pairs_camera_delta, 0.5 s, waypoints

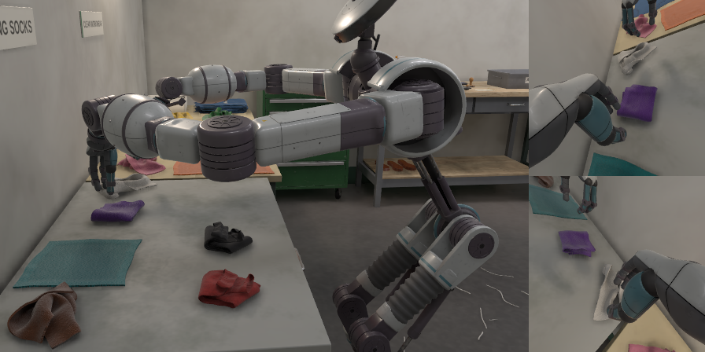R -427 -83 1789, 0 95 30, -80 18 -58, 49, tips 21 23 153, 30 93 154, 6 93 154. L -457 28 1437, 3 97 24, 57 18 -80, 45, tips 21 -25 153, 30 -91 155, 6 -91 155. Base. Camera 1394, 1 -95 -30

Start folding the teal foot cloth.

R: position x=+0 y=+0 z=+0 grip=+1 thumb thumb_x=+0 thumb_y=+1 thumb_z=+0 index index_x=+0 index_y=+0 index_z=+0 | L: position x=-4 y=+63 z=-174 rotation rx=+2.7 ry=-32.8 rz=-7.2 grip=+1 thumb thumb_x=+0 thumb_y=+0 thumb_z=+0 index index_x=+0 index_y=+0 index_z=+0 middle middle_x=+0 middle_y=+0 middle_z=+0 | base forward=+0 left=+0 turn_left=+0.0
